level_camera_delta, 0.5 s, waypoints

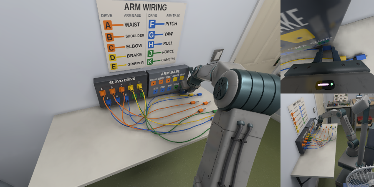R 305 443 639, -7 87 49, 99 0 14, 29. Base. Head 6 36. Camera 463, 0 58 81, 100 0 0

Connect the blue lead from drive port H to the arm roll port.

R510480465500500500472 B500500500
